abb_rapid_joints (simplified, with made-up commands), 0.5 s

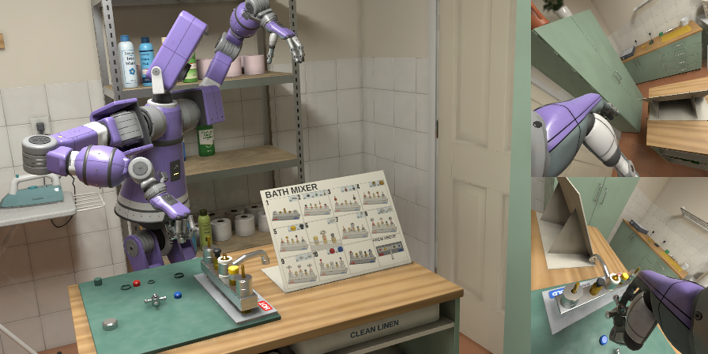R joints 118 97 -123 129 52 -50 47, 364 -356 167, 1 1 -100, 100 -1 1, 8, tips 17 30 107, 18 62 108, 6 45 63, -10 43 56. L joints 15 133 35 96 125 -82 28, 348 279 616, 0 0 -100, -100 0 0, 96, tips 15 12 123, 21 -106 124, 4 -106 125, -13 -107 122. Torso joints 528. Base. Camera 1395 -1474 704, -53 81 -24, 84 54 -7
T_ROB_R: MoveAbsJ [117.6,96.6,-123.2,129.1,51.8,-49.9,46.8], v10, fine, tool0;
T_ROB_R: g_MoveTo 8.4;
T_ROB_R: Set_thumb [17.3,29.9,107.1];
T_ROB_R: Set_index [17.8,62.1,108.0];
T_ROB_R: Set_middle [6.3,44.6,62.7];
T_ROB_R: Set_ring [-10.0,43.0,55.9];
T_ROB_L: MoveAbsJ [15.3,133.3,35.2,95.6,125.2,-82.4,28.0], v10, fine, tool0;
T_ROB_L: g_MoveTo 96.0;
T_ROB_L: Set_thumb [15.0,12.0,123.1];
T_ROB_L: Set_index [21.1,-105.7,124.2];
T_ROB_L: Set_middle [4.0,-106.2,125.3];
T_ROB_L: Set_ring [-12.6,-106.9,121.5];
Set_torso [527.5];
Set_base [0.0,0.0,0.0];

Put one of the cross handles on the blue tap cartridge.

T_ROB_R: MoveAbsJ [114.2,85.6,-122.9,131.0,49.2,-47.1,50.7], v150, fine, tool0;
T_ROB_R: g_MoveTo 0.0;
T_ROB_R: Set_thumb [17.3,34.4,105.3];
T_ROB_R: Set_index [18.9,54.9,104.6];
T_ROB_R: Set_middle [6.3,44.6,62.6];
T_ROB_R: Set_ring [-10.0,43.1,56.0];
Set_base [0.1,0.2,0.0];
